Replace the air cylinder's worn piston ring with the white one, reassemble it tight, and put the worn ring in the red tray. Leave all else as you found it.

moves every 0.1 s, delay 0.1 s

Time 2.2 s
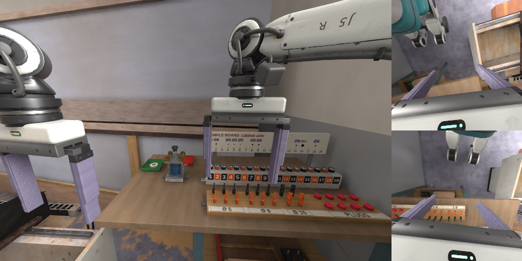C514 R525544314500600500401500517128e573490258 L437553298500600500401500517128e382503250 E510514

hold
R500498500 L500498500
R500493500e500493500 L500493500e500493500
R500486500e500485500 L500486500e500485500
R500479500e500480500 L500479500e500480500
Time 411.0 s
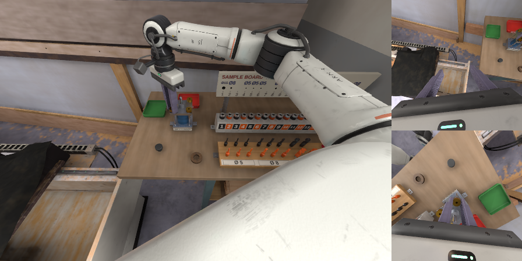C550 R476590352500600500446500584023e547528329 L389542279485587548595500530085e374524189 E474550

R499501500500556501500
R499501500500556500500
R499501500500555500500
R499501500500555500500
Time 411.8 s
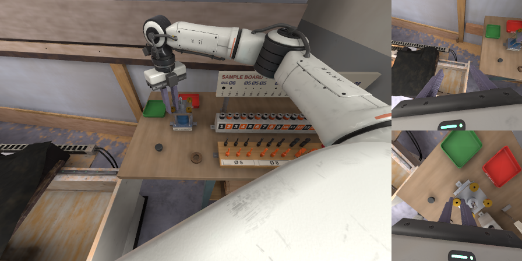C550 R476590352500600500589500545023e547528329 L389542279485587548595500530085e374524189 E474550

R499501500500555500500
R499501500500555500500
R499502500500556500500
R499502500500556500500
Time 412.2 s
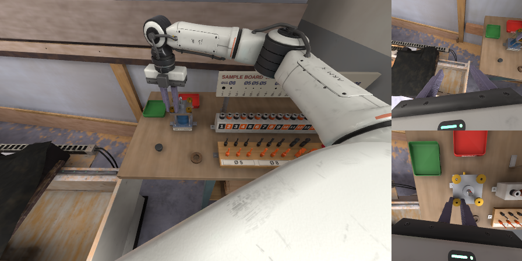C550 R476590352500600500593500464023e547528329 L389542279485587548595500530085e374524189 E474550

R499502500500555500500
R499502500500555500500e499497500
R499502500500551500500
R499502500500532500500
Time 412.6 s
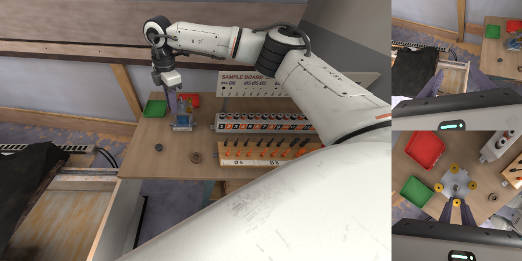C550 R476591352500600500536500407023e547527329 L389543279485587548595500530085e374524188 E474550

hold
R499502500500502500500
hold
hold
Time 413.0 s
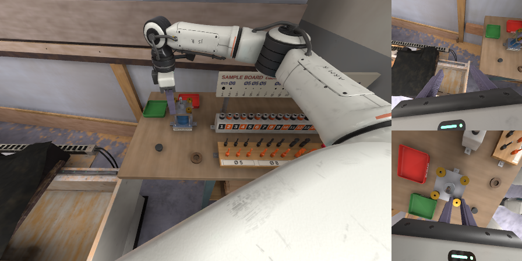C550 R476591352500600500517500402023e547527329 L389543279485587548595500530085e374524188 E474550

R499502500500499500511
hold
hold
hold
R501500500500496500500
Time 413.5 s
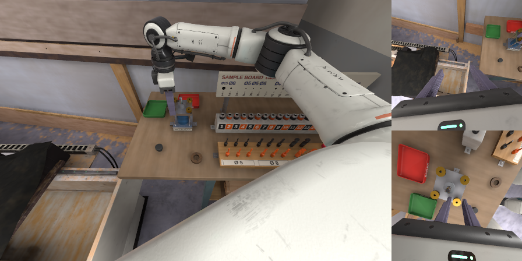C550 R476591352500600500518500402034e547527328 L389543279485587548595500530085e374524188 E474550

R501499500500477500500
R500500500500456500500
R500500500500446500500
R500500500500445500500
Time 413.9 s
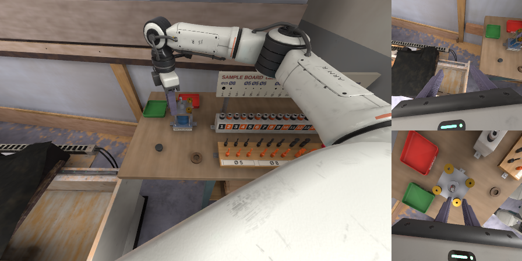C550 R476591352500600500559500419034e548528328 L389543279485587548595500530085e374524188 E474550

R500500500500445500500
R500500500500445500500
R500499500500445500500
R500499500500445500500
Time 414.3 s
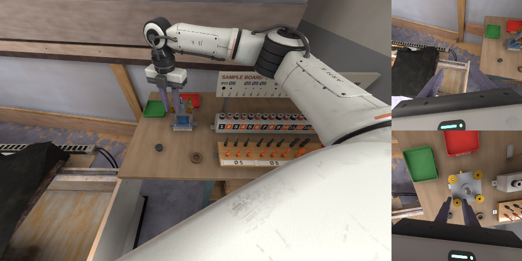C550 R476591352500600500599500489034e547528328 L389543279485587548595500530085e374524188 E474550

R500500500500445500500
R500501500500445500500
R500500500500445500500
R500500500500445501500
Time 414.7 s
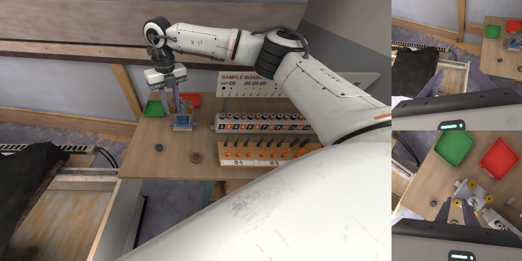C550 R476591352500600500575500566034e547529328 L389543279485587548595500530085e374524188 E474550

R500500500500444501500
R500500500500444500500
R500500500501445500500
R500500500500445500500
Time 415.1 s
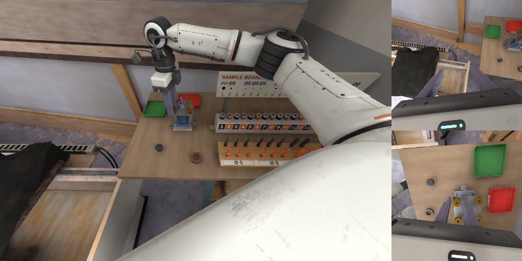C550 R476591352500600500501500600034e547529329 L389543279485587548595500530085e374524188 E474550

R500499500500445500500
R500499500500445500500
R500500500500445500500
R500500500500445500500
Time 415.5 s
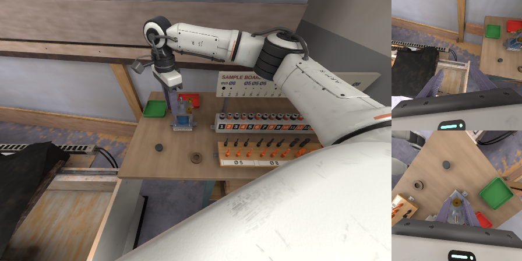C550 R476591352500600500427500568034e548530329 L389543279485587548595500530085e374524188 E474550

R500500500500445500500
R500500500500445500500
R500500500500445500500
R500500500501444500500
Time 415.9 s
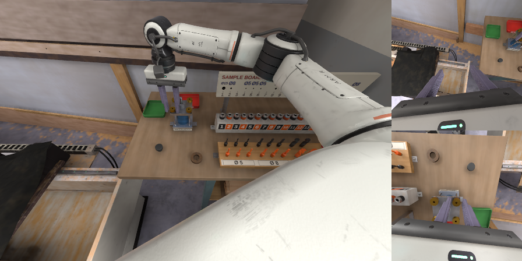C550 R476591352499600500400499491034e547530329 L389543279485587548595500530085e374524188 E474550

R500500500501445500500
R500500500500449500500
R500500500500468500500
R500500500500488500500
